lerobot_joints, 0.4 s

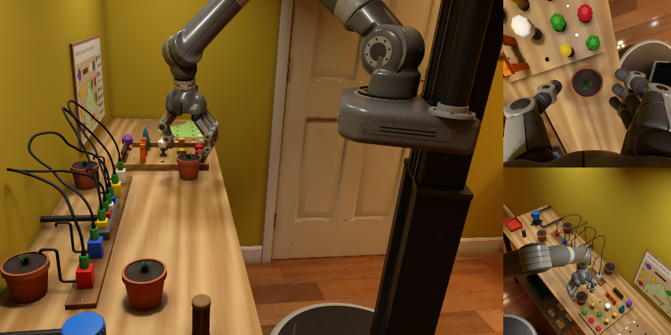R joints 35 51 47 108 133 -63 64, 582 -43 108, 0 -20 -98, -100 -1 0, 94, tips 0 -59 177, 30 57 178, 0 58 178, -30 57 178. Torso joints 829. Camera 190 1060 481, 17 -92 -35, -98 -20 6
{"j1.pos": 35.1, "j2.pos": 50.9, "j3.pos": 46.6, "j4.pos": 108.0, "j5.pos": 133.4, "j6.pos": -62.5, "j7.pos": 64.4, "grip.pos": 61, "thumb_x.pos": 0.0, "thumb_y.pos": -59.2, "thumb_z.pos": 176.7, "index_x.pos": 30.3, "index_y.pos": 57.0, "index_z.pos": 178.0, "middle_x.pos": 0.0, "middle_y.pos": 57.7, "middle_z.pos": 178.4, "ring_x.pos": -30.3, "ring_y.pos": 57.3, "ring_z.pos": 178.2, "t1.pos": 828.7}

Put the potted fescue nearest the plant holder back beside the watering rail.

{"j1.pos": 33.9, "j2.pos": 54.5, "j3.pos": 45.0, "j4.pos": 107.4, "j5.pos": 129.0, "j6.pos": -60.9, "j7.pos": 66.7, "grip.pos": 67, "thumb_x.pos": 0.0, "thumb_y.pos": -64.0, "thumb_z.pos": 176.0, "index_x.pos": 30.3, "index_y.pos": 61.3, "index_z.pos": 178.0, "middle_x.pos": 0.0, "middle_y.pos": 61.5, "middle_z.pos": 178.4, "ring_x.pos": -30.3, "ring_y.pos": 61.1, "ring_z.pos": 178.2, "t1.pos": 829.6}
